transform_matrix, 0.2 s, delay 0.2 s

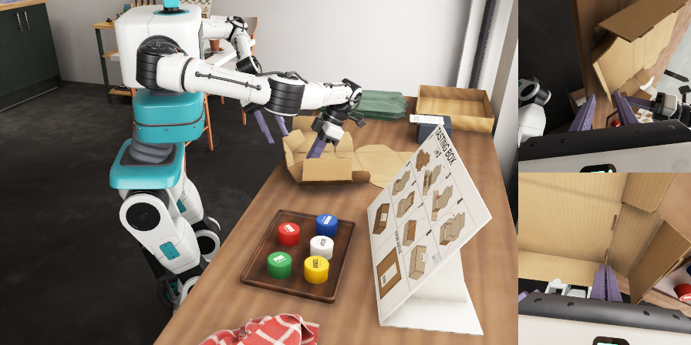R 436 -126 50, -43 -4 -90, 2 -100 4, 2. L 367 30 94, 34 -61 -72, 82 -17 54, 44. Base. Camera 224 -1336 685, 5 88 -47, 100 -7 -1
right matrix: 0.903 0.017 -0.430 0.436 -0.001 -0.999 -0.041 -0.126 -0.431 0.037 -0.902 0.050; gripper: 0.002
left matrix: 0.451 0.823 0.345 0.367 0.777 -0.172 -0.605 0.030 -0.439 0.541 -0.718 0.094; gripper: 0.044
base: 0.000 0.000 0.000

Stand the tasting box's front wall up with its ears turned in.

right matrix: 0.905 0.009 -0.425 0.437 -0.005 -0.999 -0.033 -0.125 -0.425 0.033 -0.905 0.046; gripper: 0.000
left matrix: 0.353 0.845 0.402 0.381 0.784 -0.033 -0.620 -0.002 -0.510 0.534 -0.674 0.061
